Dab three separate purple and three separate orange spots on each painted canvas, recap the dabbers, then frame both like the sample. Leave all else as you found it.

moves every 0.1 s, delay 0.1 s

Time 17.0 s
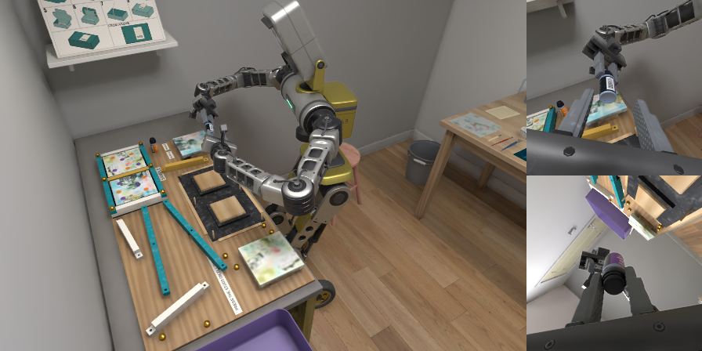C539 R445676543524511404550584522027e477678652 L453674521476507597590540519050e522664422

R515492495488500501500 L504503503509500496500
R507496498494500501500 L502501502504500498500
hold
L500500500
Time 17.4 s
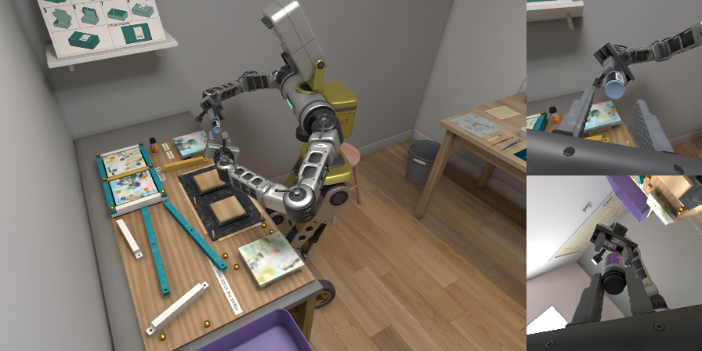C539 R449674542524500403548587512027e480681652 L454674522476500597591534523050e523668423

hold
L500500500
L499500505
L498501512501501500500
L497501520
L495500526
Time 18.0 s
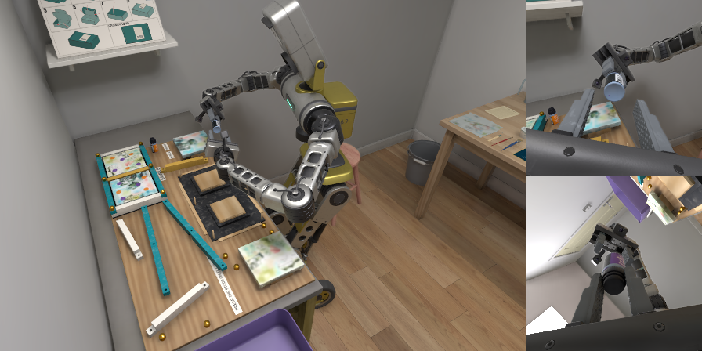C539 R449674542524500403548587512027e480682652 L453674525477499597591534522050e519669425

L494499527
L494500525
L496500518
L498500511
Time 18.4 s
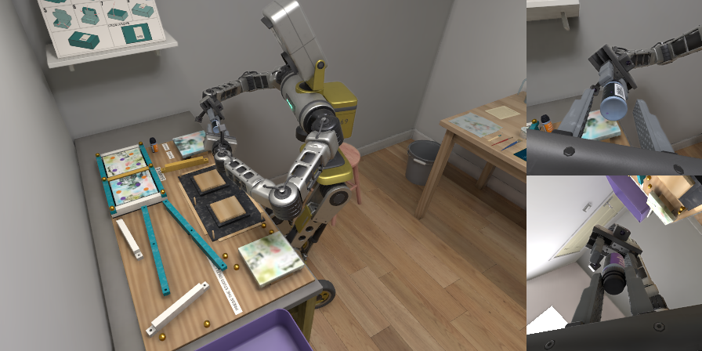C539 R449674542524500403548587512027e480682652 L451674537477499597592534522050e511671429

L499500505
hold
hold
L500500500500500500460
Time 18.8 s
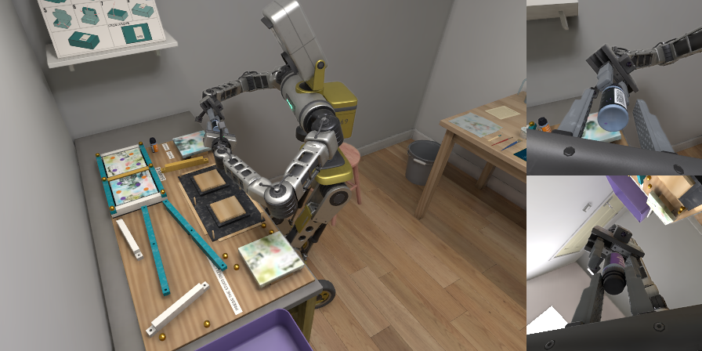C539 R449674542524500403548587512027e480682652 L450674539477499597591534522050e510671430

L500500500500500500460
L500500500500500500460
hold
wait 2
R500500500497500512500 L500500500503500488500e498492499
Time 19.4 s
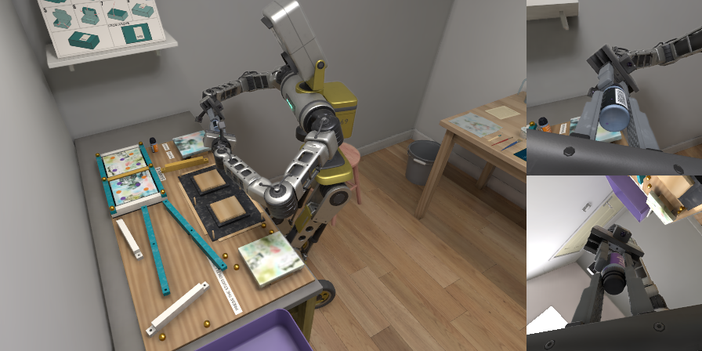C539 R450674542524500403548587512027e480682652 L450674539477499597591534522029e510671430

R500500500494500525500 L500500500506500475500
R500500500491500536500 L500500500508500464500
R500500500489500544500 L500500500510500456500
R499501500489500547500 L500500500511500453500
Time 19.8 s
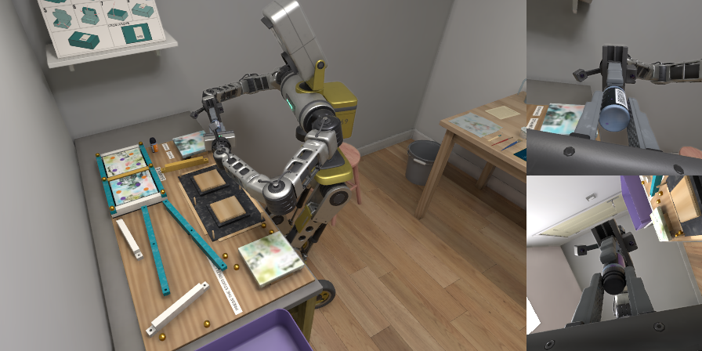C539 R450674542524500403500600500027e481686651 L450674538476499597596482523029e509666430

R499501500489500547500 L500500500511500453500
R499500500489500547500 L500500500511500453500
R499500501489501547500 L500500500511500453500e496482500
R499501501488501548500 L500500500511500453500
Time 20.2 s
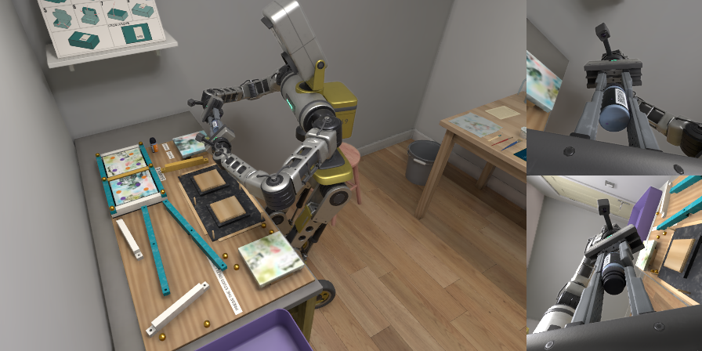C539 R449674542524501403434574484027e483693647 L450674538476499597559420513029e507660430

R499500501488501548500e505513492 L500500500510500453500
R499500500489501547500 L500499500511500453500
R499500500489501547500 L501500500511500453500
R499500500489501547500 L500500500511500453500
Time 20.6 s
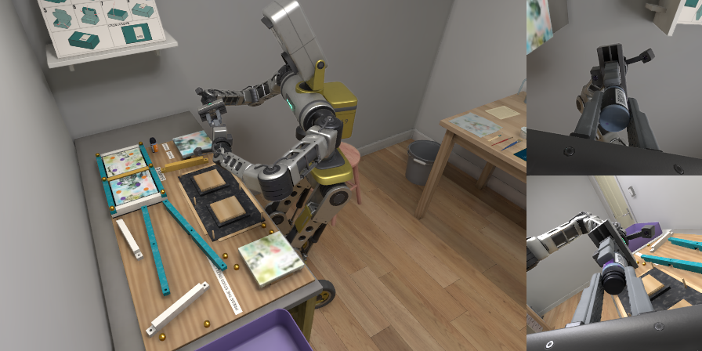C539 R449674542524500403403508476027e485699643 L450674538476499597491400497029e505653430

R498500501489501547500 L500500500511500453500
R498500501489501548500 L500500500511500453500e496482504
R498500501489501546500 L501500500510500454500
R499500501492501535500 L501500500508500465500
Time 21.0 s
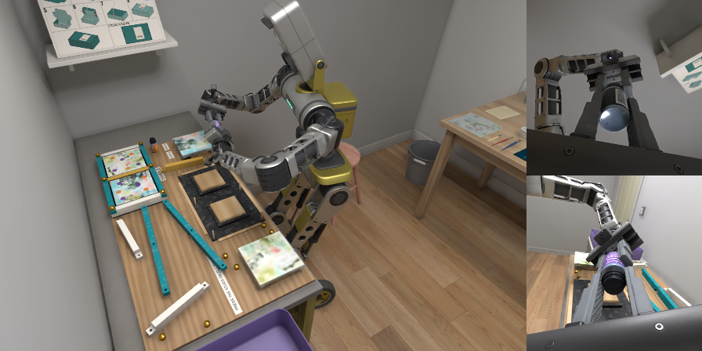C539 R449674542524500403423440481027e486706637 L450674539476500597429432482029e503646432

R499500500495501523500 L501500500505500477500
R499500500497501512500 L501500499503500488500
hold
hold
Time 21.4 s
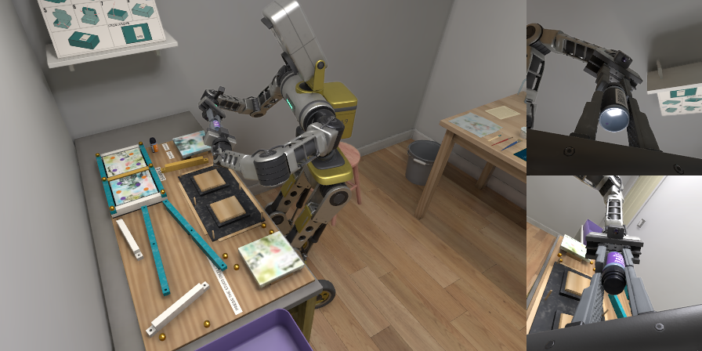C539 R449674542524500403438423485027e487707635 L450675538475500597416451478029e503644433

R499499502498500511500 L501500500502501490500
R498499503495500522500 L501500500505501479500
R498500503495501522500 L501500499505500478500
R498499503496501518500 L501500499504500482500e498490504
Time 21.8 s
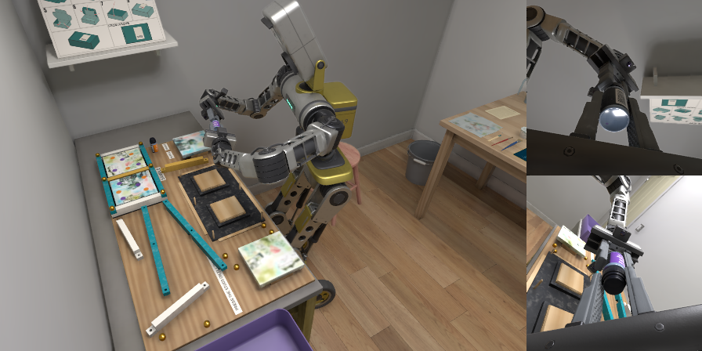C539 R448674543523500403458410490027e488709633 L450674538475500597407473476029e503642434

R500499501497500510500 L502500500502501490500
R500500500499499503500 L501500501501501497500
hold
hold
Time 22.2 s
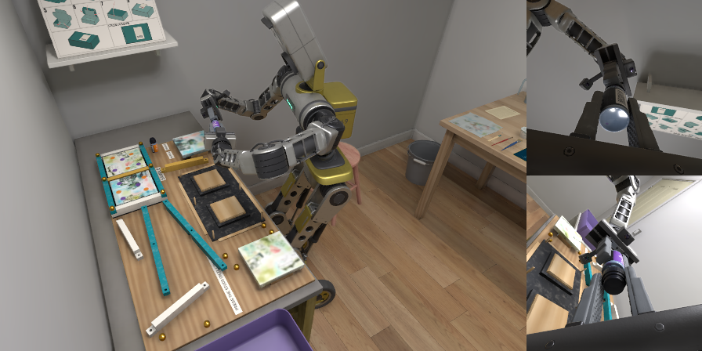C539 R448674543524500403467406492027e488709632 L450675538475500597404483476029e502640434

B500500499
B500500492
B500500480
R500500501500501500500 B500500465
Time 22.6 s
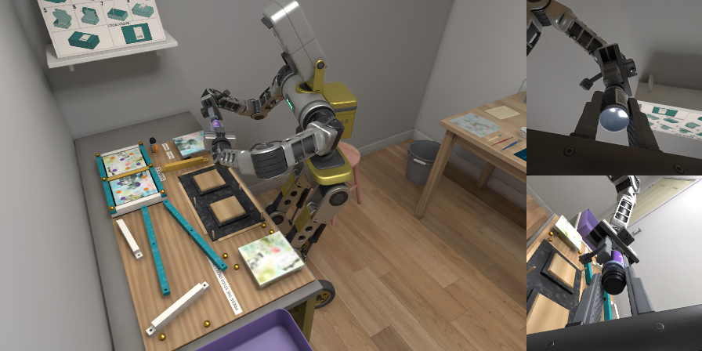C539 R448674546521500402466406493027e490709634 L450675541478500598404483478029e499640436

B500500452
L500500501 B500500442
L500500501 B500500435
B500500430
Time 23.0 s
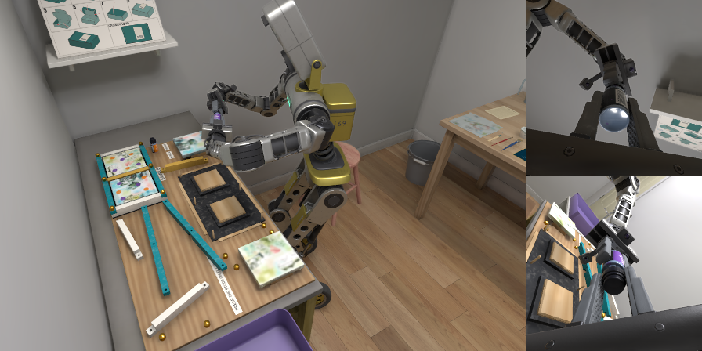C539 R450674563503500400466406499027e506709643 L450674558495500600402483495029e481640446

R500500501 B500500428
B500500430
R500500500 B500500435
B500500443
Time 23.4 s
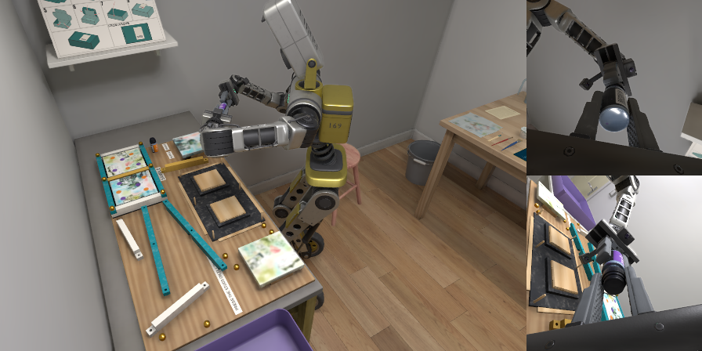C539 R455674584482500402466406506027e527709650 L455674579517500599403483516029e460640463

B500500453
B500500465
R499500499 L500500499 B500500480
B500500493
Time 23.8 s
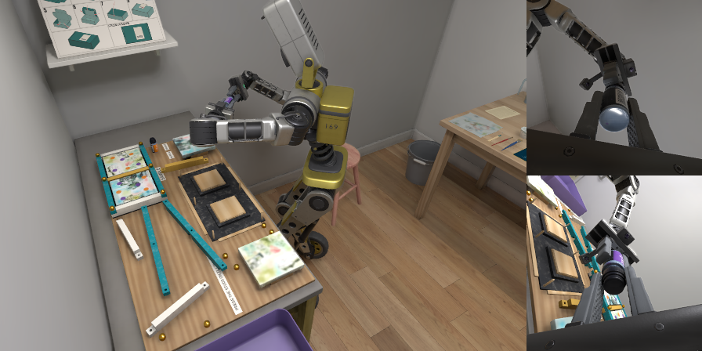C539 R460674595471500404467406510027e539709652 L459675589528500596405483527029e451640473

R499500498
L500500499
hold
hold
R501500504 L499500496
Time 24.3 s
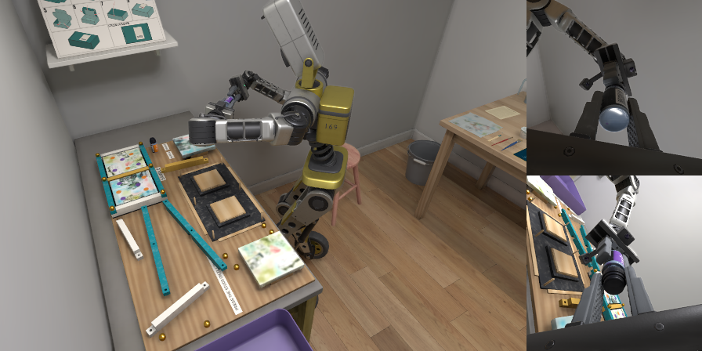C539 R460674594471500404467406510027e539709651 L459675589528500596405483527029e452640473

R503500510 L498500492500500501500
R506500519 L495501488500500506500
R509500527 L492503487500499513500
R508501526 L489505489501499525500
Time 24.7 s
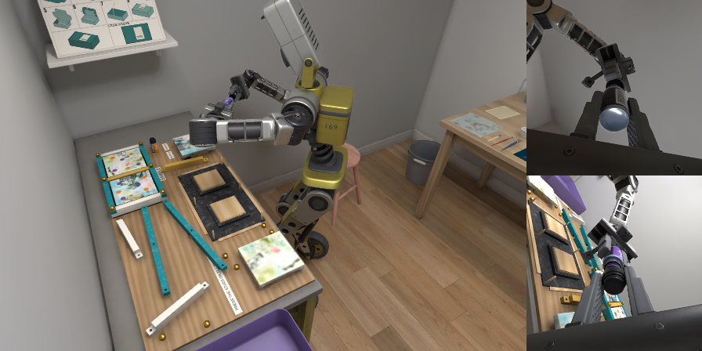C539 R462674600471500404467406510027e542708654 L457675585527502596407476527029e453639469

R506501519 L488508493500500536500
R503500510 L487509496500502542500e503491498
L487510498500504545500e502490501
L487511498499506546500
